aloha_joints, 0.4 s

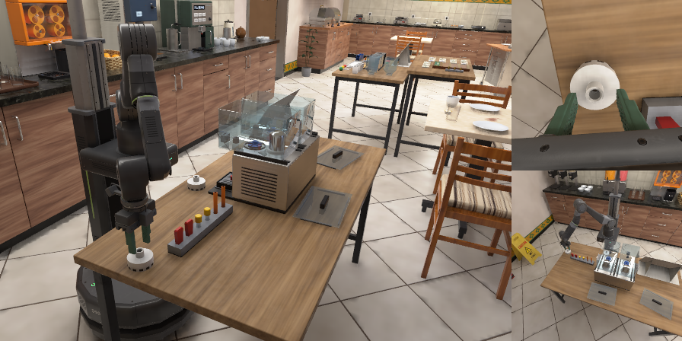R joints 43 59 76 0 45 -43, 430 -431 67, 0 0 -100, 0 100 0, 48. Torso joints 455. Base. Camera 1081 -1108 714, -37 83 -42, 90 42 4
[0.746, 1.026, 1.327, -0.001, 0.784, -0.750, 0.44, 0.455, 0.000, 0.000, 0.000]

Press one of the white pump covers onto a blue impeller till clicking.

[0.750, 1.076, 1.316, -0.001, 0.746, -0.754, 0.44, 0.455, 0.000, 0.000, 0.000]
